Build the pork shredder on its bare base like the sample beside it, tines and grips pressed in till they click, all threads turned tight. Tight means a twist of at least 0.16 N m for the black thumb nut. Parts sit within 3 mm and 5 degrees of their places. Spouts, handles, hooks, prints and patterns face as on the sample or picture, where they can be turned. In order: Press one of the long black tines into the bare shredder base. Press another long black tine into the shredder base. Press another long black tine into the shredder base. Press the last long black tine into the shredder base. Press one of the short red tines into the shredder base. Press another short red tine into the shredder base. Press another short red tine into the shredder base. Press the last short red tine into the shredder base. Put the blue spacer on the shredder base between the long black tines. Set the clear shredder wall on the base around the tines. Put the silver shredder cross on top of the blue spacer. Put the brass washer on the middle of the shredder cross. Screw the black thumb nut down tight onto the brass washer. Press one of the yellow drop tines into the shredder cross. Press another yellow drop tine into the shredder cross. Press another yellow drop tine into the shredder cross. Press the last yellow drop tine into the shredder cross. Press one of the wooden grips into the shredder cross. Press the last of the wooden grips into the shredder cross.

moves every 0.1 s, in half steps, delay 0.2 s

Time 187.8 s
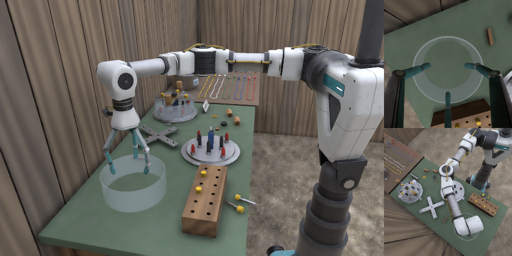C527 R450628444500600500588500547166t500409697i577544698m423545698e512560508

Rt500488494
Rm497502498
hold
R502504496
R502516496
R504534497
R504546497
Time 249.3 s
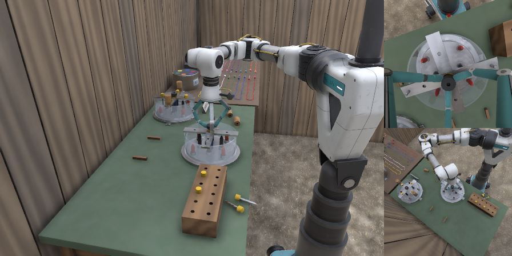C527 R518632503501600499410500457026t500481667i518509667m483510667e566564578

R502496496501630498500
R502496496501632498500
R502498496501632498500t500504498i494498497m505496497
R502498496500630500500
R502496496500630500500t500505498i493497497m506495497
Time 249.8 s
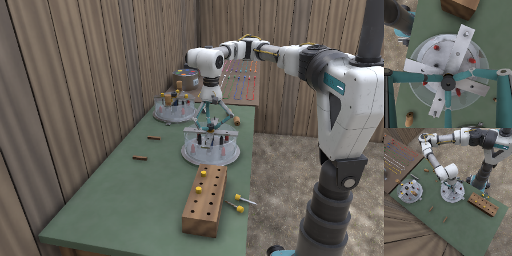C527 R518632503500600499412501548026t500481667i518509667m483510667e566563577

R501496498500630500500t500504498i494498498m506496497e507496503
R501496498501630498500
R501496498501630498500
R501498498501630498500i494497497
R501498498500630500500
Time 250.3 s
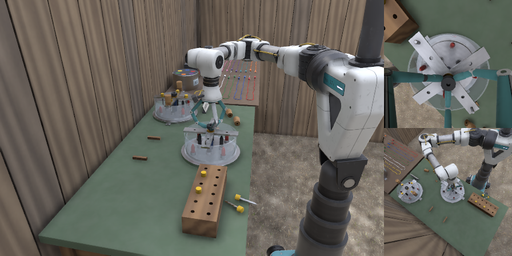C527 R517632503500600499501501600026t500481667i517510667m483510667e565564577

R501498498500630500500e504496500
R501496498501632498500
R501496498501632498500t500505497i493497497m507495496
R501496498501630498500t500505498i494498498m506495497
R501496498500630500500t500504499
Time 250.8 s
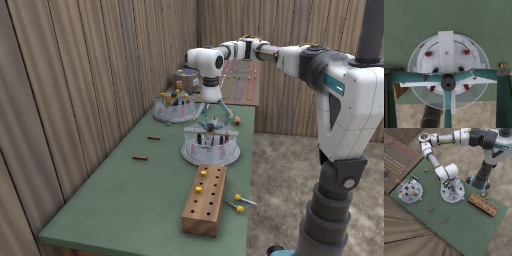C527 R517632503500600499578500562026t500481667i517510667m483510667e565563577

R503498499500630500500t500505498i493497497m506495496
R503498499501630498500t500504498i494497497e507498503
R503498499501630498500
R503496499501630498500
R503498499501630498500
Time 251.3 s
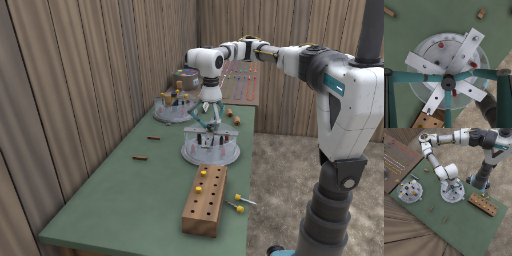C527 R517632503500600499595500469026t500482667i517510667m483510667e566564578

R503498499501630498500e505496503
R503496499501630498500
R503496499500632500500
R504496497500624500500t500503499i495498499m504497498
R504498497500588500500t500501499i498499499m502499499
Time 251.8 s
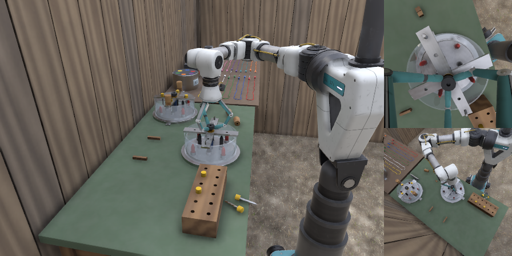C527 R517632503501600499527499404026t500481667i517510667m483509667e566563577

Rt500499500i501500500m499500500
Rt500499500i501501500m499500500
Rt500498500i501501500m498501500
Rt500498500i502502500m498501500
Rt500497500i503502500m497501500
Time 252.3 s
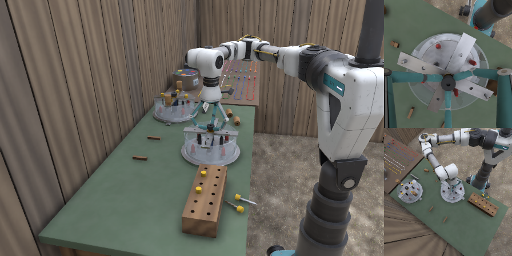C527 R518632503500600499469499405030t500479667i519511668m481511667e566564578

Rt500497500i502501500
R501496498m499501500
hold
R501496498500498500500t500499500
R503498499500488500500
R503498499500470500500
R501498498500436500500
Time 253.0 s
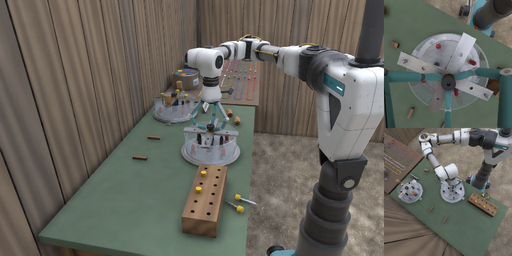C527 R517632503500600499470499405036t500475667i522512668m479512668e566564578

R502498496499404502500e504496500
R502498496499382502500
R502498496501374503500
R501498498501372503500i500501500
R499498497501372503500
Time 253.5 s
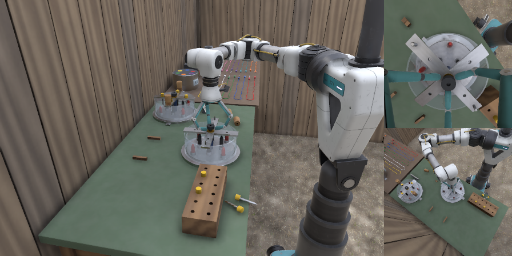C527 R517632503500600499530499404037t500475667i522512668m479512668e566563578

R502496496500374500500
R502496496500374500500e506496505
R502496496500374500500
R502498496499372502500
R504498497499372502500
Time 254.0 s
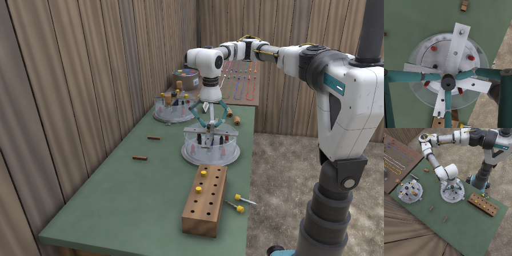C527 R517632503501600499592499461037t500475667i521513668m479512668e565564577

R504498497499372502500
R504498497499372502500
R502498496501372503500e505496503
R502498496501374503500
R502496496499374502500
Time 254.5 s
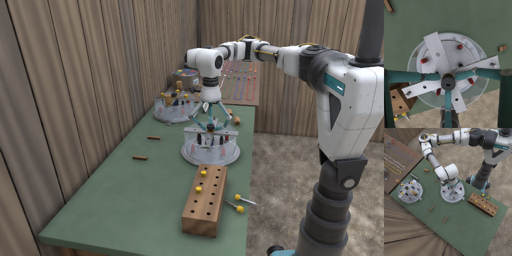C527 R517632503501600499579500561037t500475667i521513668m479512668e565564577

R504498497500374500500
R503498499500372500500
R503498499499372502500e509496504
R503496499499372502500
R503496499499374502500
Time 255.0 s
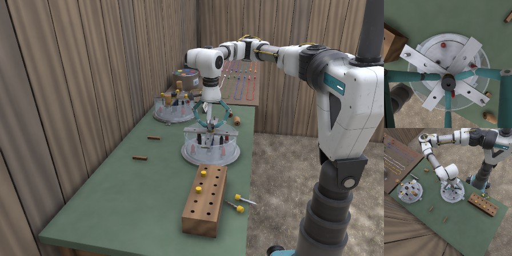C527 R517632503500600499504501600037t500475667i521513668m479512668e565564577

R504498497499374502500
R504498497500372500500
R503498499500372500500
R503498499502372501500e506496505
R503498499499374502500
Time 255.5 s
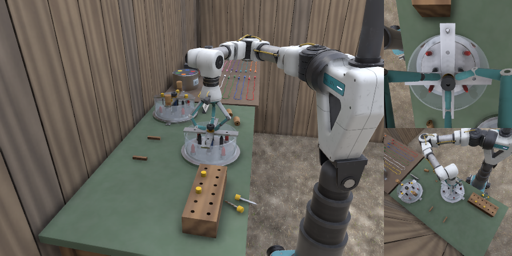C527 R518632503500600499421501561037t500475667i521513668m479512668e566564578

R503496499499374502500
R503496499499380502500
R501498498500414500500
hold
hold
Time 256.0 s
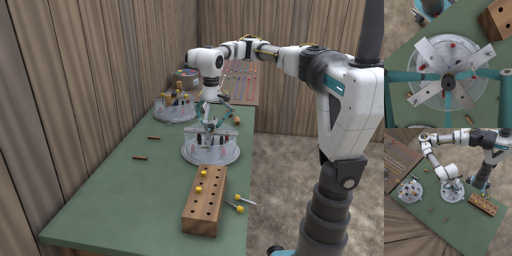C527 R518632503500600499407500463037t500475667i521513668m479512668e566564578

Rt500503500i498498500m502498500
Rt500505500i496497500m504497500
Rt500505500i496497500m504497500
Rt500505500i496498500m504498500
Rt500501500i499500500m501500500
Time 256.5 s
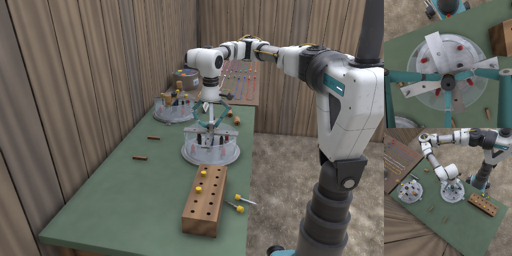C527 R518632503501600499412500452032t500478667i520511668m481511668e566564578

Rt500502499i496498498m504498498
Rt500505497i493496496m507496496
Rt500507496i491495495m509495495
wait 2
R503496499501512503500
R503496499502530501500
R503496499500566500500
R504496497500598500500e507496503
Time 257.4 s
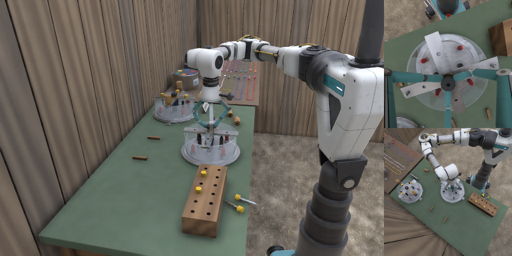C527 R518632503501600499411500454026t500481667i517509667m483510667e566564578

R504496497500620500500
R502496496500628500500
R502496496501630498500
R502496496500632500500
R502496496500630500500e507496503
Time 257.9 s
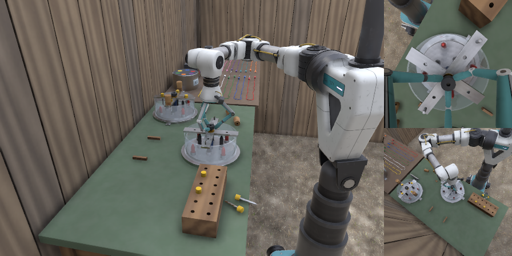C527 R518632503500600500402500522025t500482666i517509667m484510667e566564578

R502496496500630500500
R501496498500630500500
R501496498501630498500i491497496m507494496
R501496498500630500500
R501496498500630500500e507498503
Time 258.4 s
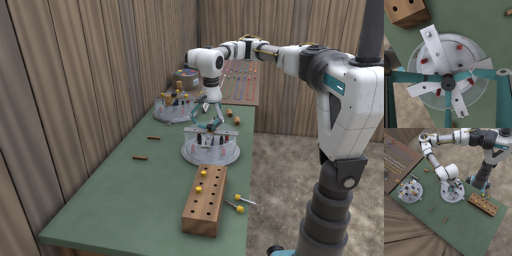C527 R517632503500600499464501593025t500482666i517509667m484510667e565564577

R501496498500632500500
R501496498501632498500
R501496498501630498500
R501496498500630500500
R501496498500630500500e507496503
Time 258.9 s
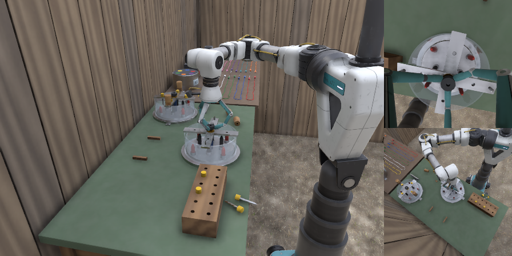C527 R517632503500600499566500575025t500482666i517510667m483509667e565564577

R501496498500630500500
R501496498501630498500
R501496498501630498500
R503496499501630498500
R503496499500630500500e511498505
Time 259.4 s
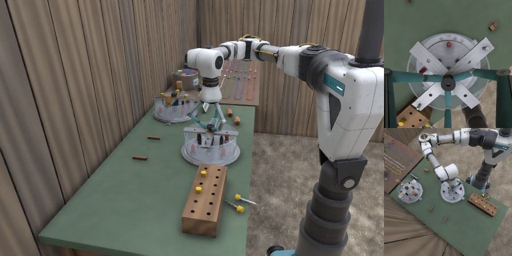C527 R517632503500600499600500496025t500482666i517510667m483510667e566564577

R503496499500632500500
R503496499501632498500
R503498499501630498500i491497496m509494495
R501498498501630498500e506496505
R503496499500630500500
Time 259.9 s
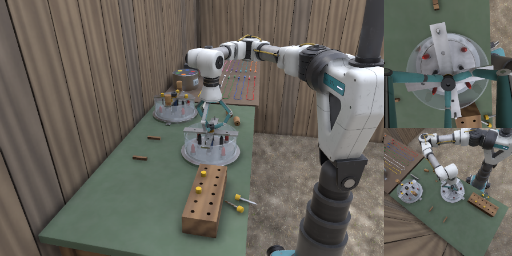C527 R517632503500600499552499414025t500482666i517510667m483510667e566564578

R503496499500624500500t500504498i493498497m507496496
R503496499500586500500t500501499i498499499m502498499
R501496498500544500500t500499500i501500500m499500500
Rt500499500m499500500
Rt500498500i501501500m498500500
